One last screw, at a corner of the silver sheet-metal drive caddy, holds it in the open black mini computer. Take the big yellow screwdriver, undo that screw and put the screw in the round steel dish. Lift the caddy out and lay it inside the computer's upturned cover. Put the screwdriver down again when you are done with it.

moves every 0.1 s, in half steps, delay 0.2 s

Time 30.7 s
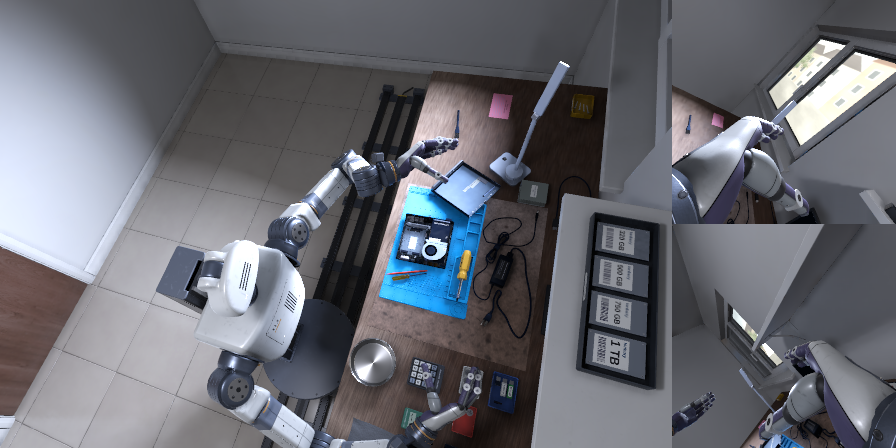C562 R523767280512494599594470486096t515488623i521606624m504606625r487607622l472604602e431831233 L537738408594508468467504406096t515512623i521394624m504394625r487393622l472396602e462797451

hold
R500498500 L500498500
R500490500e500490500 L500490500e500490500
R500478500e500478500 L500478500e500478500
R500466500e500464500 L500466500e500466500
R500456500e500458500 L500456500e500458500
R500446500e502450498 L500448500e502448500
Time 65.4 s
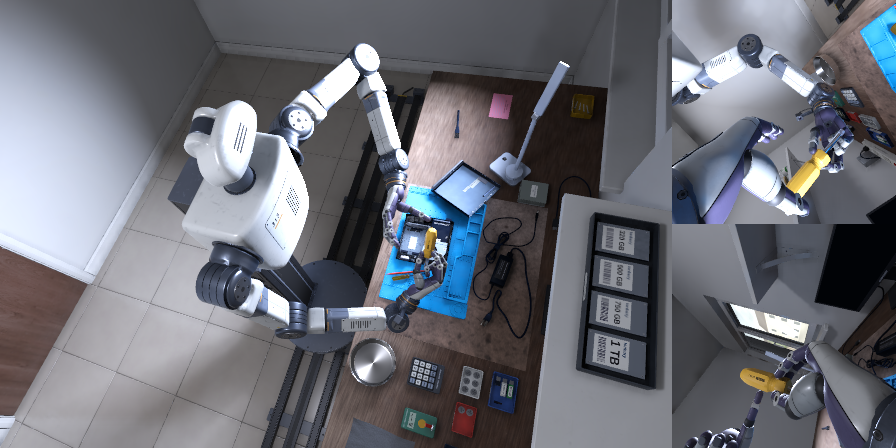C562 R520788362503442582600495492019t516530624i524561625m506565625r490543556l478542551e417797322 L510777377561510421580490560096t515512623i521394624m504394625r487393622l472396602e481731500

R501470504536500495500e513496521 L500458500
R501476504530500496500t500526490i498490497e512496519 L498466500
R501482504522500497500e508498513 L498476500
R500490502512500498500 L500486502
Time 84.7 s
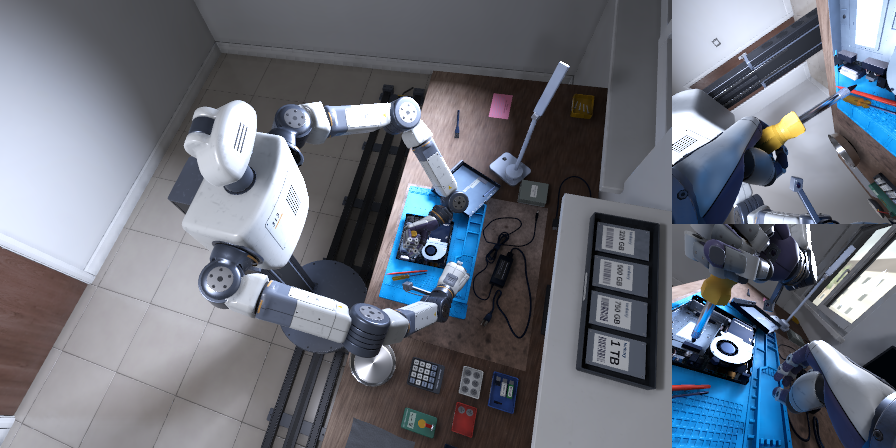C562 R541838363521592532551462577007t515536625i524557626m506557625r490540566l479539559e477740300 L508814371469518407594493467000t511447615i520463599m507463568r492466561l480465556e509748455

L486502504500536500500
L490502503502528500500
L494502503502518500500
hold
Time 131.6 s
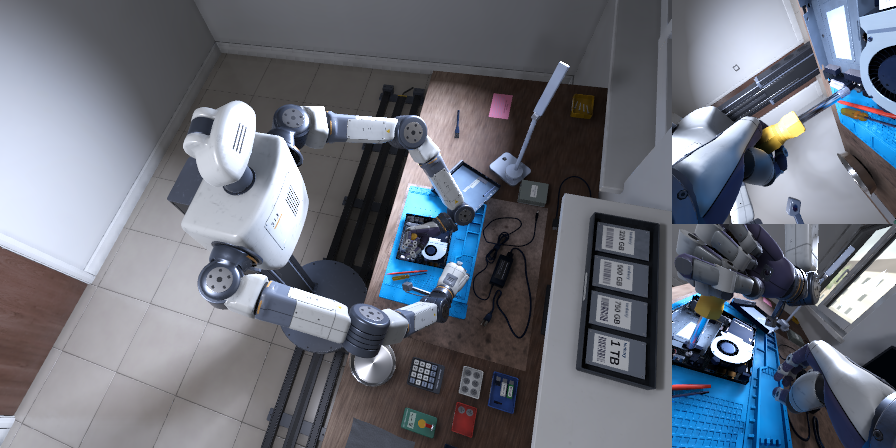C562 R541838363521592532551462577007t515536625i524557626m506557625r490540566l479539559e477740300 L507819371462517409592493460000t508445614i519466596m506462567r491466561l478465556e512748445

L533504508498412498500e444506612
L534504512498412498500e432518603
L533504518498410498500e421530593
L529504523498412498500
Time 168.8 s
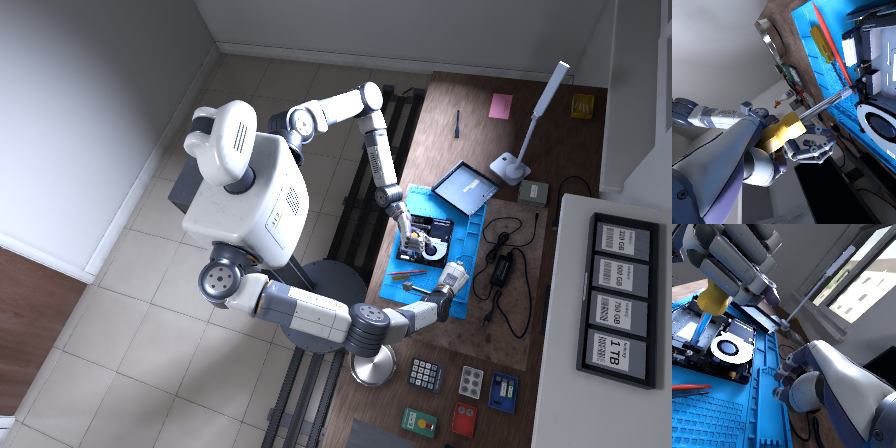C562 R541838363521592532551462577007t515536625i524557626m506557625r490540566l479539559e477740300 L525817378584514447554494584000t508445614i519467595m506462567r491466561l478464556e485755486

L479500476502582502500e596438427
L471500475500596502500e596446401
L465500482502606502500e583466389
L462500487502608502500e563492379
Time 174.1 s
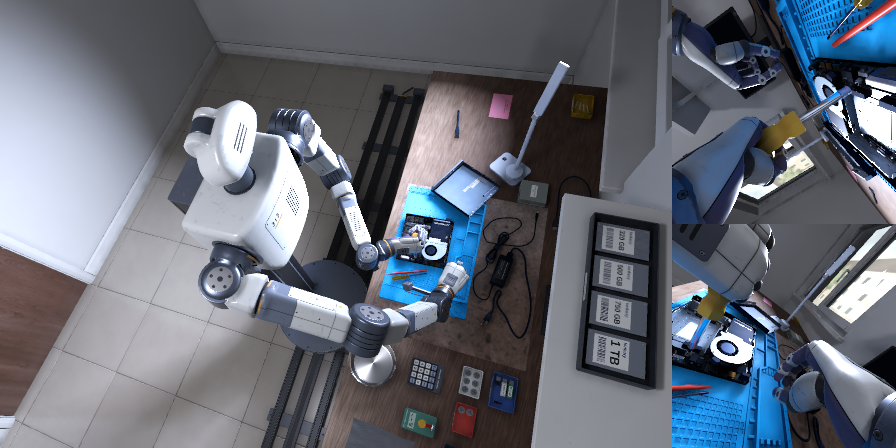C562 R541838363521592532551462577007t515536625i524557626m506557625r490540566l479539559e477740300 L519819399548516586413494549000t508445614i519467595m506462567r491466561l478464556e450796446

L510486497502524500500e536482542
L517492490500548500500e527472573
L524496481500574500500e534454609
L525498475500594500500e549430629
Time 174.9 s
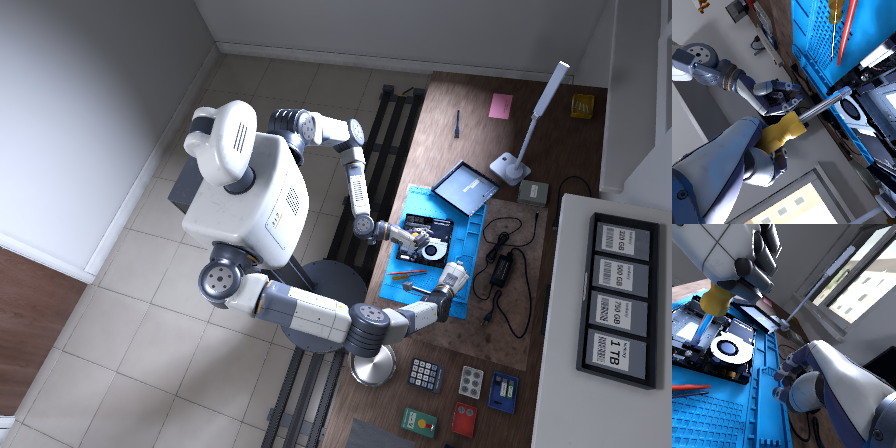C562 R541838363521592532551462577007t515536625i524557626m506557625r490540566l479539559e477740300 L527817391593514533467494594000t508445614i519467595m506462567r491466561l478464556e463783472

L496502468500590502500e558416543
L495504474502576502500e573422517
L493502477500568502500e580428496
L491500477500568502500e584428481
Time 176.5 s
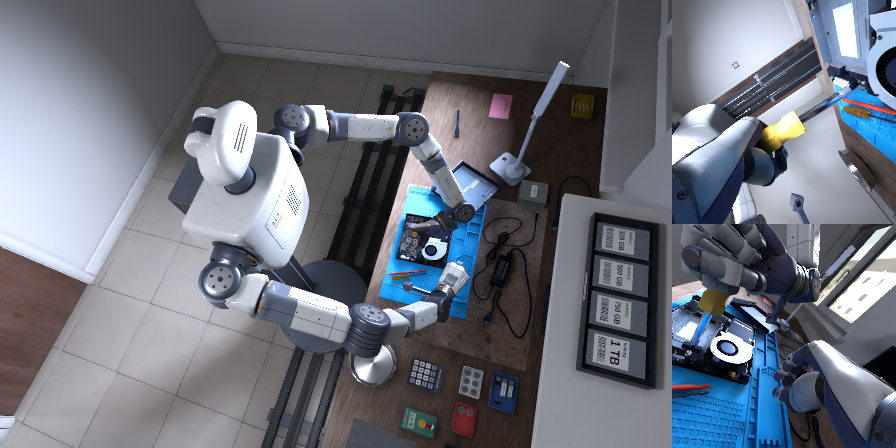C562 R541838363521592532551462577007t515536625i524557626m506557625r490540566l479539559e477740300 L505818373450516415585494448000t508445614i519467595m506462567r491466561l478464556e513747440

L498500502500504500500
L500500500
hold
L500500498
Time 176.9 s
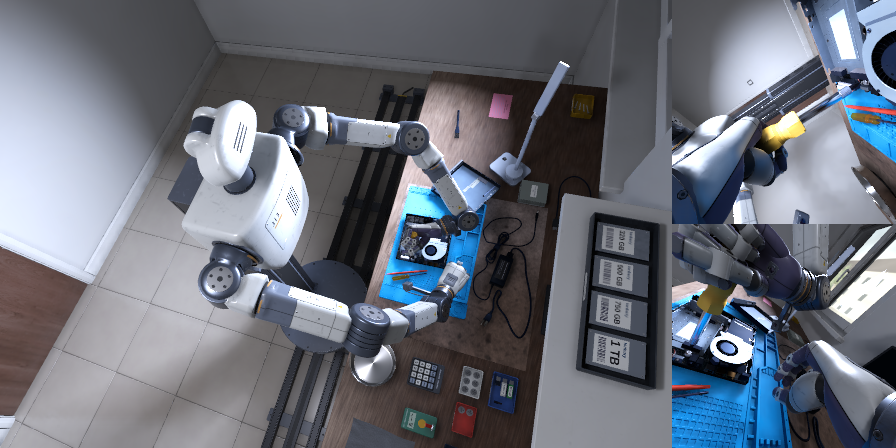C562 R541838363521592532551462577007t515536625i524557626m506557625r490540566l479539559e477740300 L504818373443516419581494442000t508445614i519467595m506462567r491466561l478464556e513747437

L500502498
L498506498
L498508500
L500508500
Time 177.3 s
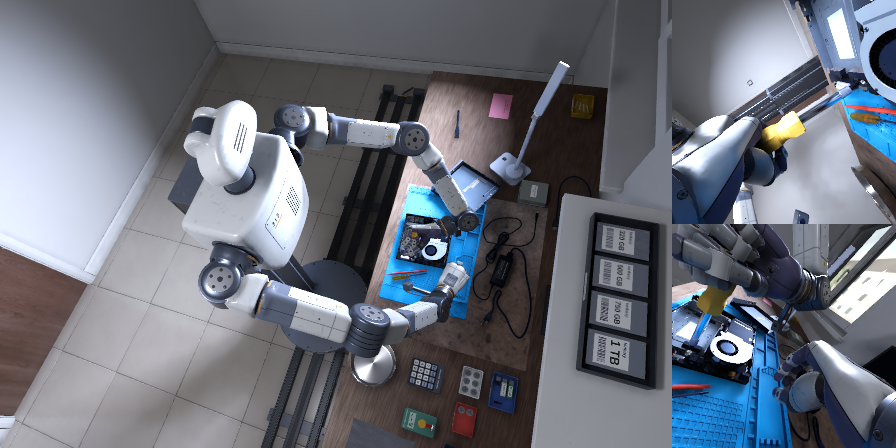C562 R541838363521592532551462577007t515536625i524557626m506557625r490540566l479539559e477740300 L504818373443516419581494442000t508445614i519467595m506462567r491466561l478464556e513748437

L502508500
L504506498500494500500
L508506497500478500500
L516506496500456500500
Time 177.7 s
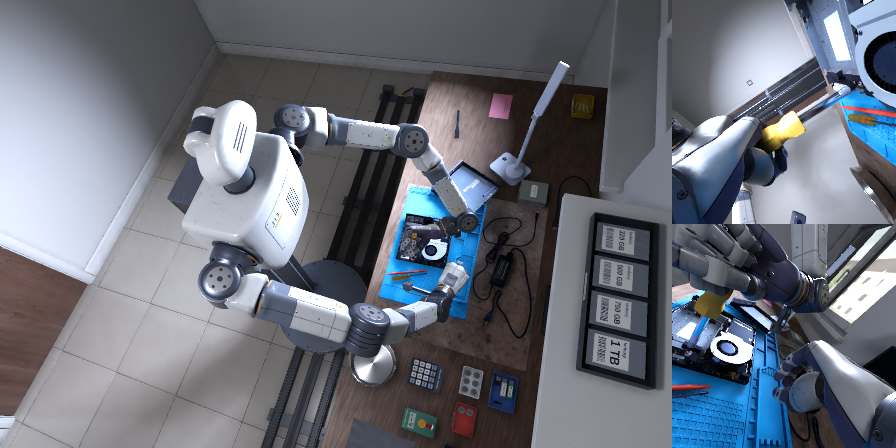C562 R541838363521592532551462577007t515536625i524557626m506557625r490540566l479539559e477740300 L504819373444516419582495443000t508445614i519467595m506462567r491466561l478464556e512749436

L524506495498434500500
L530504496498420498500e475492618
L534504500498414498500e465496619
L535504506498412500500e452502617
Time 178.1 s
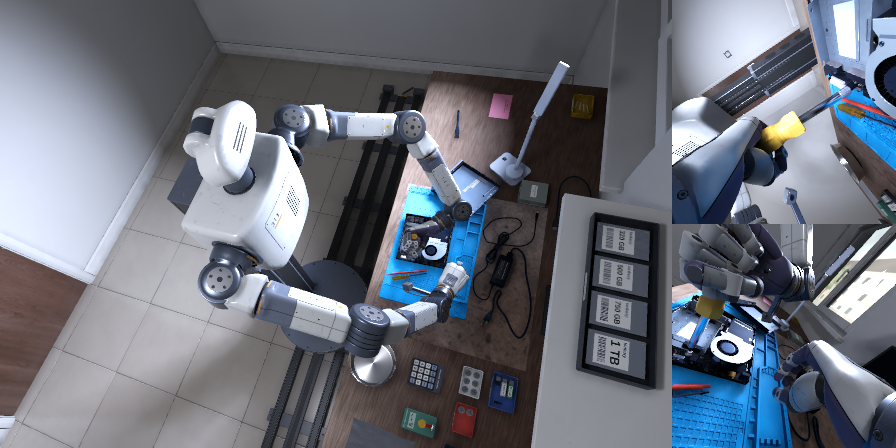C562 R541838363521592532551462577007t515536625i524557626m506557625r490540566l479539559e477740300 L510819370479517404597494478000t508445614i519467595m506462567r491466561l478464556e510747453

L534504510496410501500e439514610
L532504514496410499500
L531504518498410498500
L527504523500416498500
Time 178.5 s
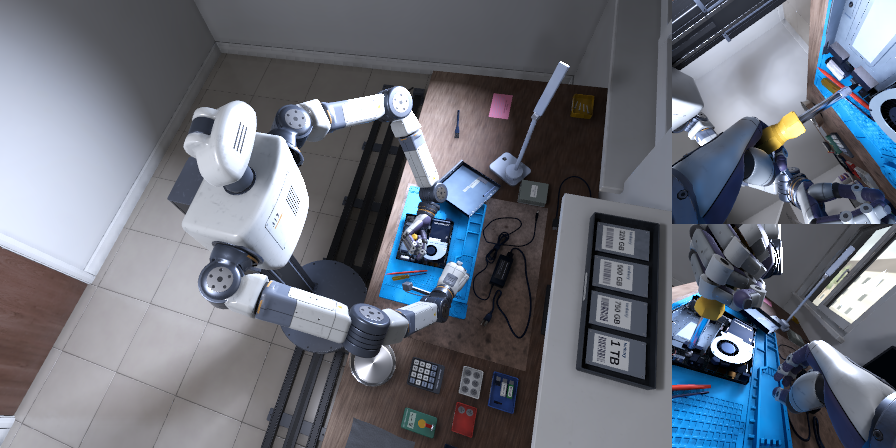C562 R541838363521592532551462577007t515536625i524557626m506557625r490540566l479539559e477740300 L519819371537516409593494537000t508445614i519467595m506462567r491466561l478464556e500748474

L521504526500424498500e410552556
L517504524498432498500e414554537
L513504525500436498500e414558525
L509504523500438498500e407566514
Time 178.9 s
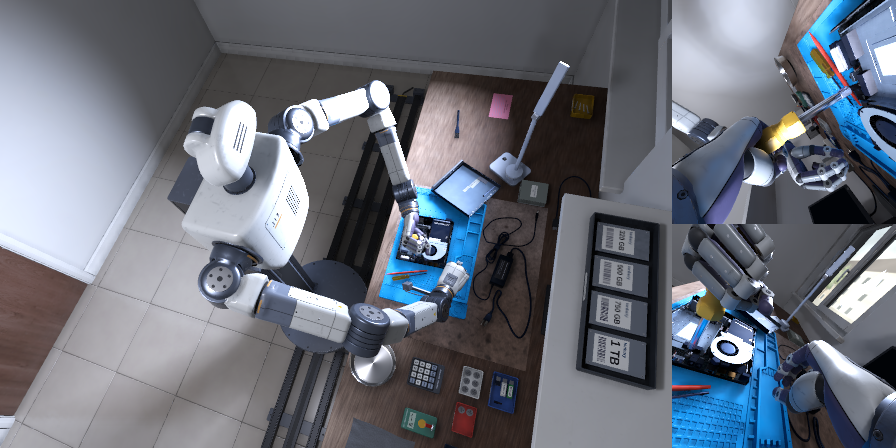C562 R541838363521592532551462577007t515536625i524557626m506557625r490540566l479539559e477740300 L525819376578516439562494578000t508445614i519467595m506462567r491466561l478464556e483757486

L507504523500440498500e404572502
L505504526500436498500e403574486
L504504530500428498500e414572471
L500504532502420500500
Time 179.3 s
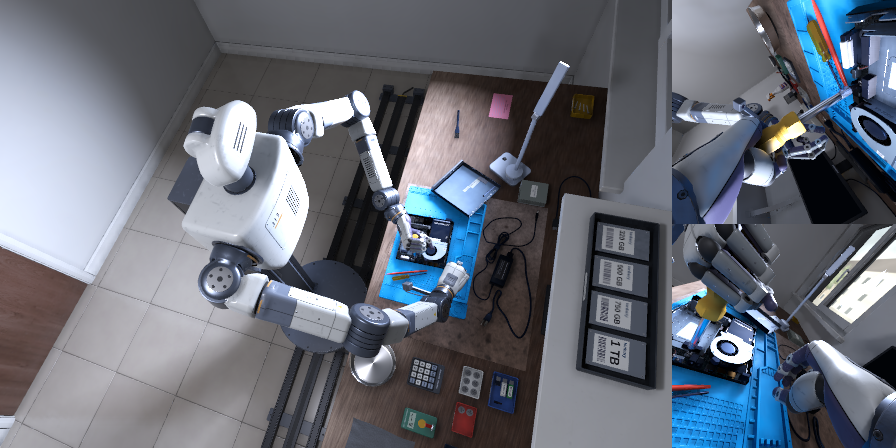C562 R541838363521592532551462577007t515536625i524557626m506557625r490540566l479539559e477740300 L527819382596515475526495597000t508445614i519467595m506462567r491466561l478464556e465770487

L494506535502414500500
L488506534502412500500
L484506534502412500500e443574396
L480506531502410500500e480560390
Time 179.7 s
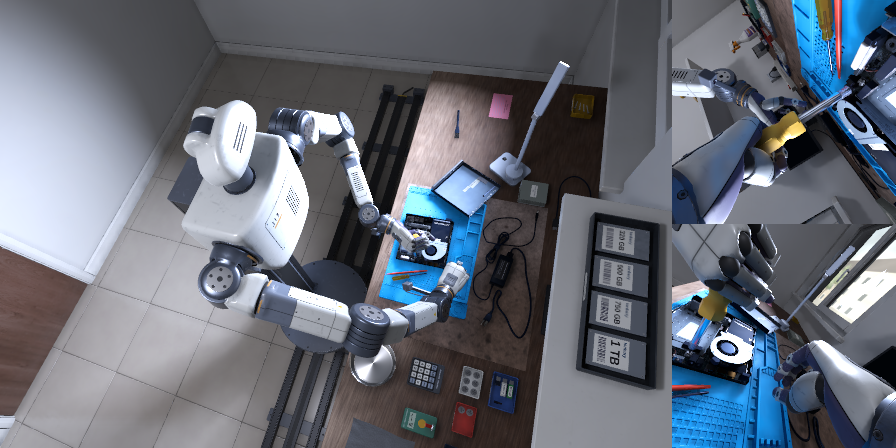C562 R541838363521592532551462577007t515536625i524557626m506557625r490540566l479539559e477740300 L527819390594516529472494596000t508445614i519467595m506462567r491466561l478464556e452784475

L475504527502410500500e508548384
L476502519502420498500e513536392
L479502513504436499500e502526407
L483502508502458500500e498516436
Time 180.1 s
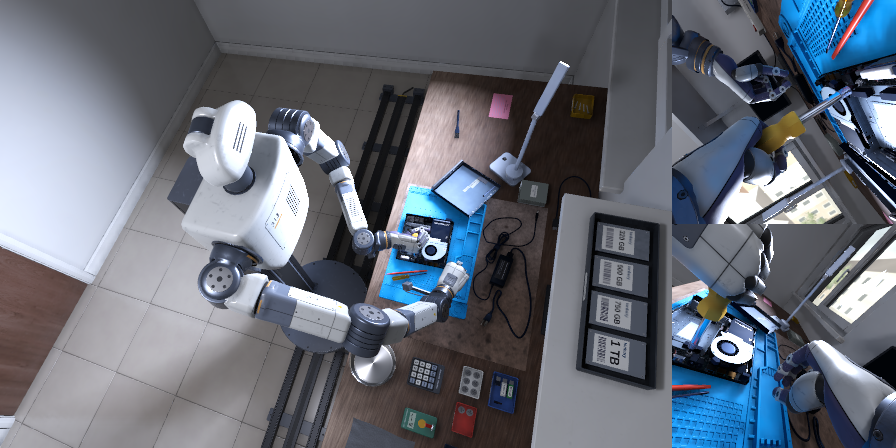C562 R541838363521592532551462577007t515536625i524557626m506557625r490540566l479539559e477740300 L522819397568516572428494569000t508445614i519467595m506462567r491466561l478464556e449793459

L491502505502478500500
hold
hold
hold
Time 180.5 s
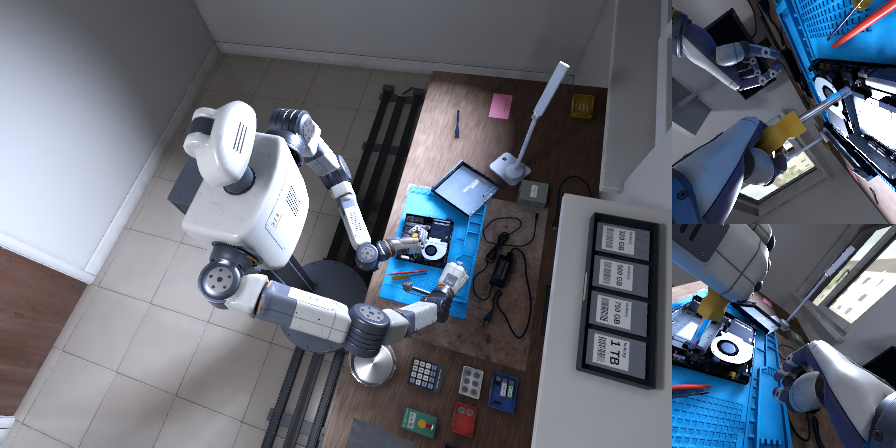C562 R541838363521592532551462577007t515536625i524557626m506557625r490540566l479539559e477740300 L519819399548516587413494549000t508445614i519467595m506462567r491466561l478464556e450796446

L502492500502502500500e521494509
L502484498502508500500e541486521
L508476497502520500500e552478542
R498502498 L511478495500534500500e546472559
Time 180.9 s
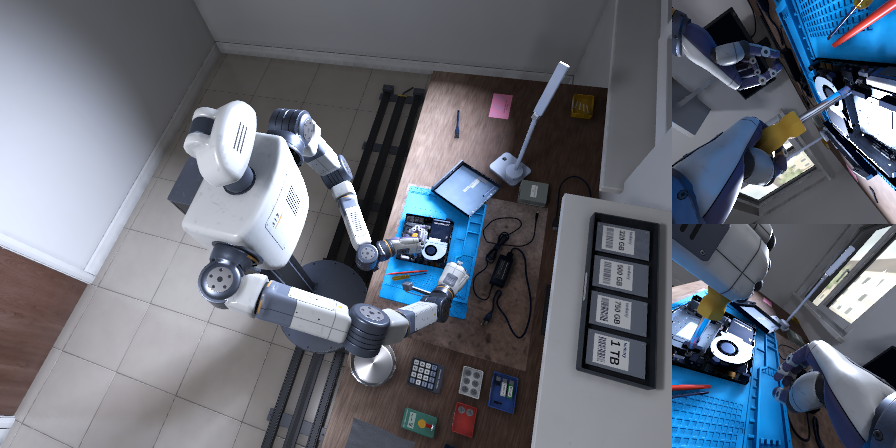C562 R541838363521592532551462577007t515536625i524557626m506557625r490540566l479539559e477740300 L519818399548515586413494550000t508445614i519467595m506462567r491466561l478464556e451796446

R487500494500508500500e486510468 L517480490500552500500e539462582
R476498489500514502500e470520437 L520482483500566500500e536452596
R472496485498516502500 L514486484500558502500e529454583
R476496487498514502500 L508490487500540502500e521464558
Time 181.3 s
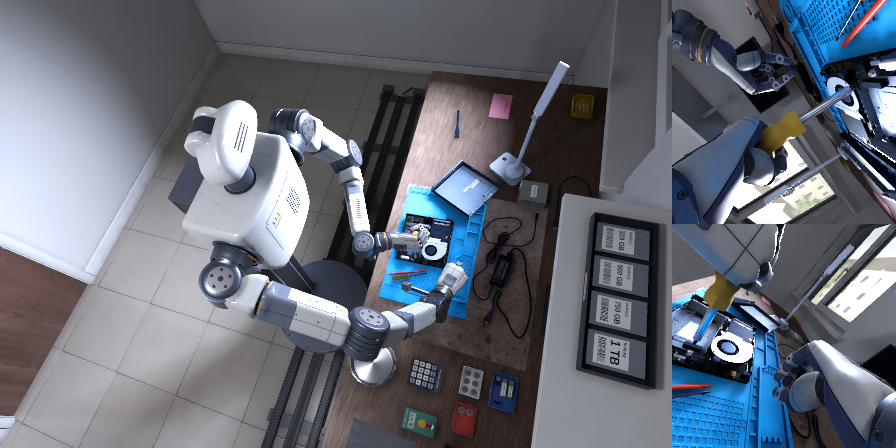C562 R540838362522592531553462575007t515536625i524557626m506557625r490540566l479539559e476741298 L523814397570515570430494571000t508445614i519467595m506462567r491466561l478464556e460791457

R479498491500514502500 L507494489498530500500
R479500491500512502500 L507496491498526500500
R476498499500510502500 L505494493500526500500
R477496495500510502500 L505492491500526500500
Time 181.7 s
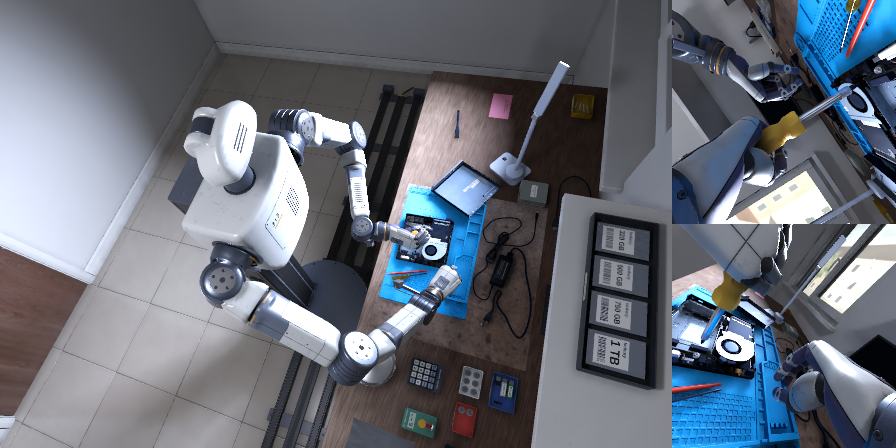C562 R535837360524593528562463569007t515536625i524557626m506557625r490540566l479539559e465750283 L526813393588515546455494589000t508445614i519467595m506462567r491466561l478464556e465782472

R474496485498514502500 L505492489500532500500
R472494473498520502500 L506490485500540500500
R468494472496524502500 L506490483500546502500
R464494472496528502500 L504488481498554502500
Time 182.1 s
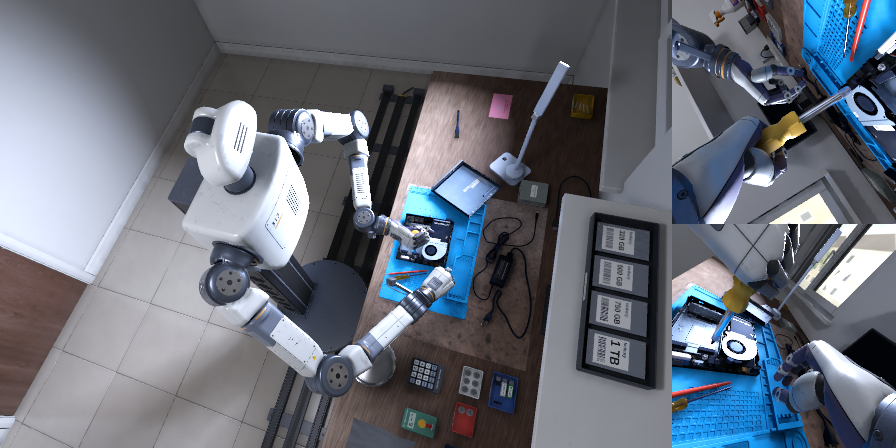C562 R529837357524594525569466564007t515536625i524557626m506557625r490540566l479539559e444771279 L527811390595515526475493597000t508445614i519467595m506462567r491466561l478464556e469775479

R454494472497532504500 L503486475498566500500
R445494467497536504500 L501484474498572500500
R448492468497534504500 L497484474500570500500
R452494472496532502500 L493486477500564502500e539436521
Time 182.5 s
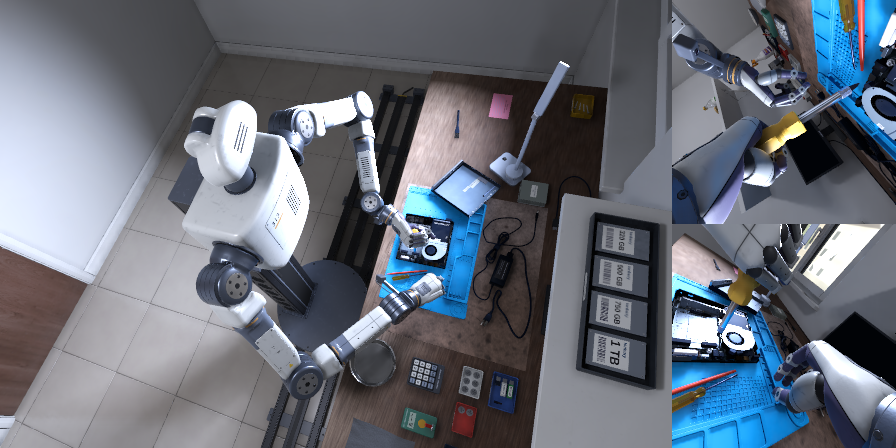C562 R522836352525595519580469551007t515536625i524557626m506557625r490540566l479539559e429781281 L528809385598515491510494599000t508445614i519467595m506462567r491466561l478464556e473766486

R459494475496528502500 L493488479502560502500e557432505
R459496477497528504500 L494490481500558502500e573424491
R461496477497526504500 L494490481500556500500e576426480
R461496479499524504500 L492490483500552500500e567438473
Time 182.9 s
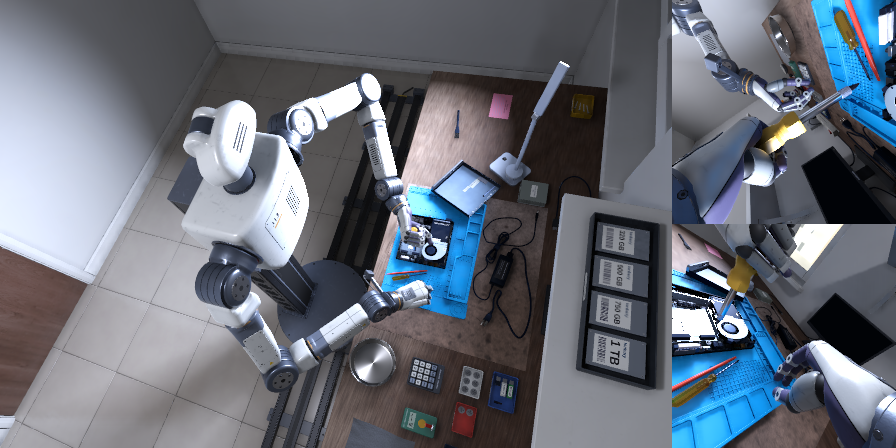C562 R511834345526596510591472532007t515536625i524557626m506557625r490540566l479539559e407790288 L525806378583515447555494584000t508445614i519467595m506462567r491466561l478464556e484750491

R465496480498522502500e447514531 L490490485500546502500
R478498489498514502500e467510524 L491492489500530502500
R490500497 L495496495500514502500
hold
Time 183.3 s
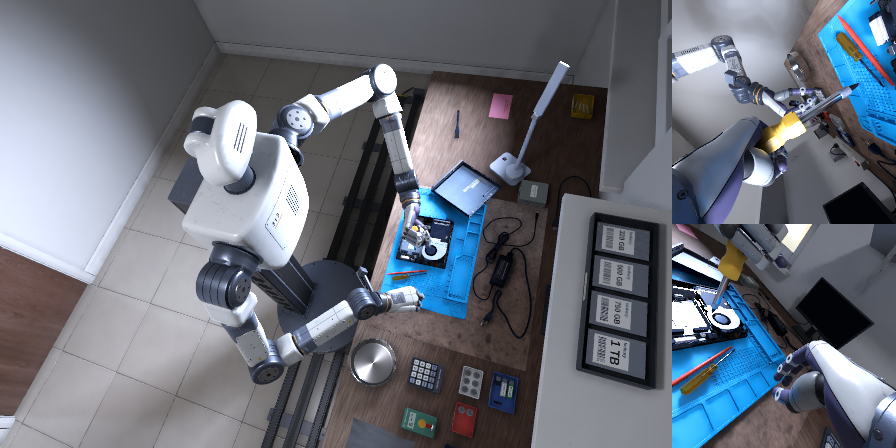C562 R505834341525597506595474519007t515536625i524557626m506557625r490540566l479539559e399793292 L523804375565515426575494565000t508445614i519467595m506462567r491466561l478464556e493741487

L500500500500502500500
hold
hold
L505500493505496505500
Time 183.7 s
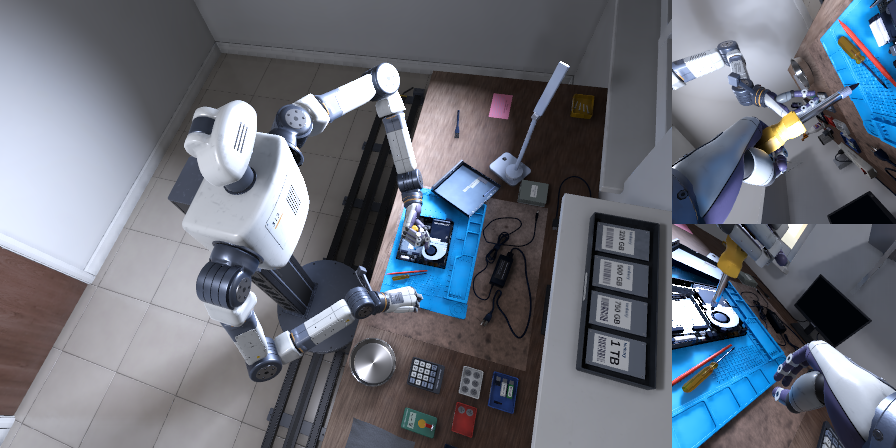C562 R504834341524597505595475518007t515536625i524557626m506557625r490540566l479539559e397793293 L523804374563515424578494562000t508445614i519467595m506462567r491466561l478464556e495739486

L511504489512492513500
L520506479517488520500
L525510477521486524500
L529508474523482525500
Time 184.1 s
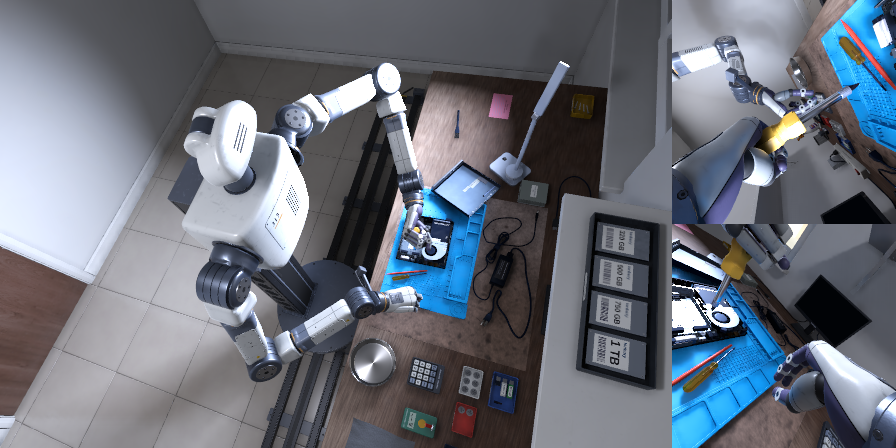C562 R504834341524597505595475518007t515536625i524557626m506557625r490540566l479539559e397793293 L524805373564522427576495565000t508445614i519467595m506462567r491466561l478464556e496739485

L529510476524480527500
L529510478521476526500
L532512482519474524500
L530514486517472524500
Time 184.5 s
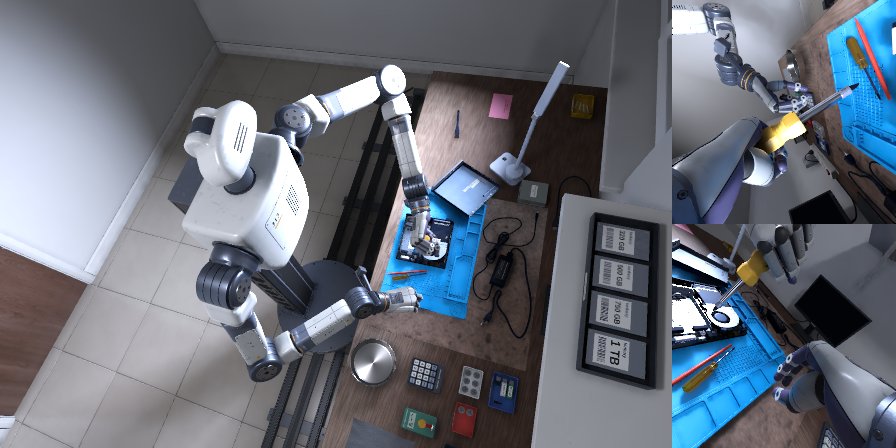C562 R504834341524597505595475518007t515536625i524557626m506557625r490540566l479539559e397793293 L530808369567544440568497573000t508445614i519467595m506462567r491466561l478464556e499738481

L533512488515470522500
L531514488513468523500
L529514492511466521500
L530514494508466519500
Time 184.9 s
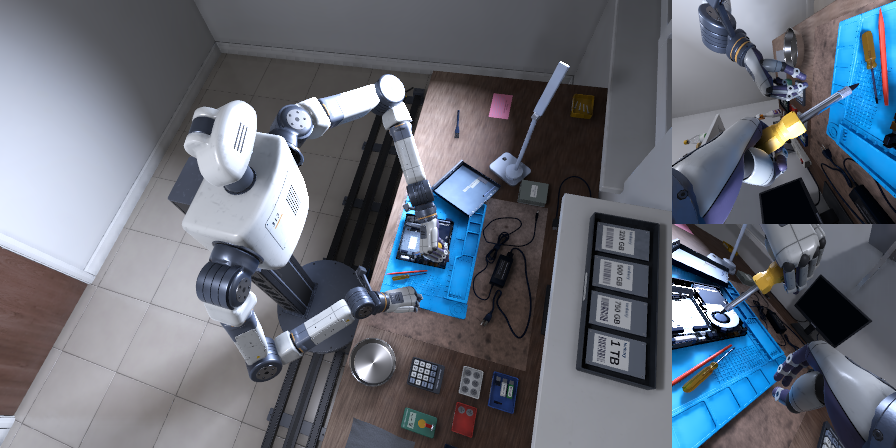C562 R504834341524597505595475518007t515536625i524557626m506557625r490540566l479539559e397793293 L536811366568560459553498585000t508445614i519467595m506462567r491466561l478464556e498745478

L530514496508464517500
L530514496508464515500
L528514496506464515500
L526514499504462516500
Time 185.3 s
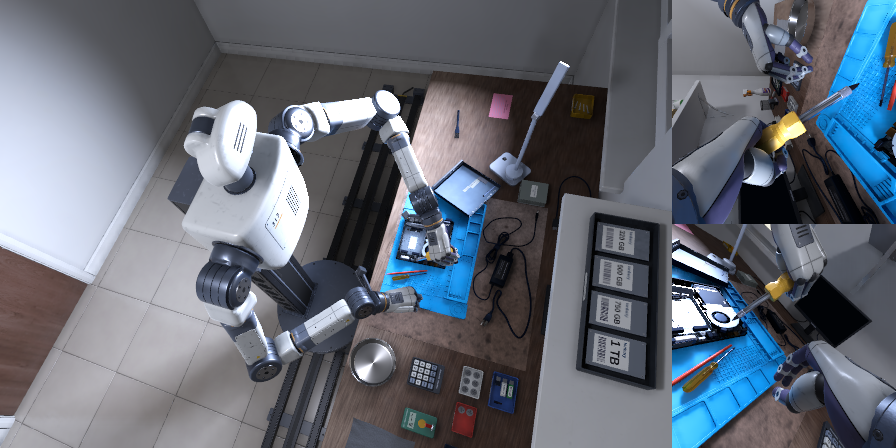C562 R504834341524597505595475518007t515536625i524557626m506557625r490540566l479539559e397793293 L543815366567572481529498596000t508445614i519467595m506462567r491466561l478464556e493760472

L524514501502462514500
L520514501502462512500
L521516503502462512500
L519516504500462512500
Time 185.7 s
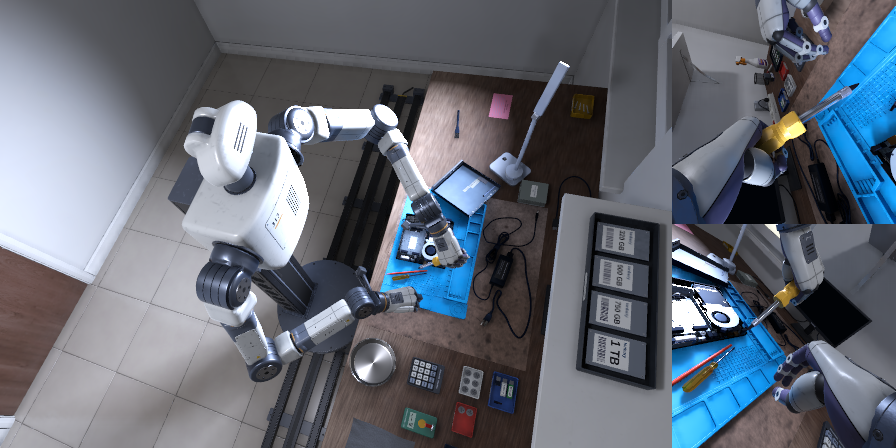C562 R504834341524597505595475518007t515536625i524557626m506557625r490540566l479539559e397793293 L547818367562578497507498600000t508445614i519467595m506462567r491466561l478464556e491766468

L521516503500462512500
L517516504499462510500
L515516506497462510500
L511516509495460509500
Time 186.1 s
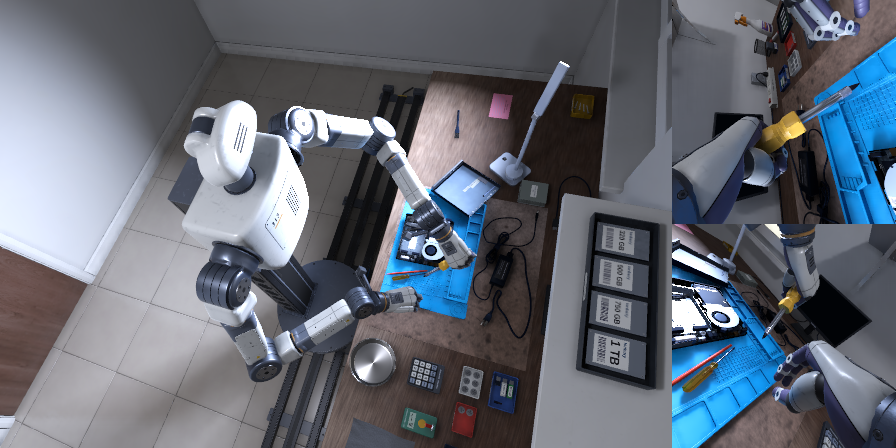C562 R504834341524597505595475518007t515536625i524557626m506557625r490540566l479539559e397793293 L552822368553584514478497598000t508445614i519467595m506462567r491466561l478464556e488774459

L511516509495460507500
L509518509497462506500
L511516509497462506500
L511516511495460509500
